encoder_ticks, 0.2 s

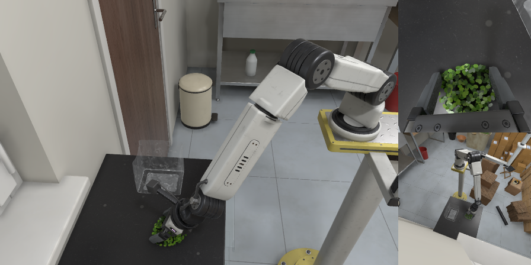R joints -39 58 86 -72 33 -63, 621 287 17, 61 -17 -78, -27 -96 0, 68. Camera 486 726 712, 7 -76 -65, -100 -8 -1
1605,2708,3024,1226,2422,1329,68

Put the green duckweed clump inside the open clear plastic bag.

1583,2651,3110,1334,2380,1254,68
